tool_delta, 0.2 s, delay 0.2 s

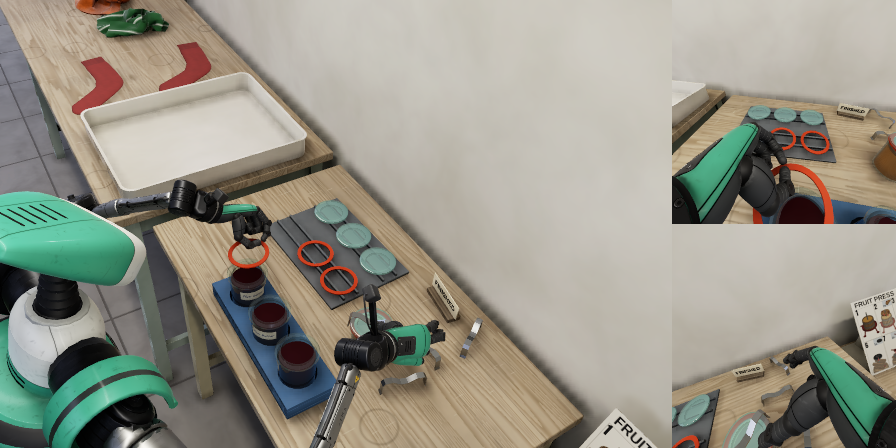R 190 993 788, 2 65 76, 100 0 -3, 96, tips 15 -12 123, 24 105 124, 7 107 125, -10 40 66, -21 39 60. L -119 1038 1054, 52 78 -35, -56 0 -83, 0, tips 17 -35 107, 19 -53 108, 6 -45 63, -10 -43 56, -22 -42 51. Base. Camera 1186, 3 68 74, 100 -5 0

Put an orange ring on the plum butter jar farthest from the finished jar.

R500500500t500500500i500500500m500500500r500500500l500500500 L503526510494500507501t501497498i500502499m500501502r500501502l501501501 B500500500
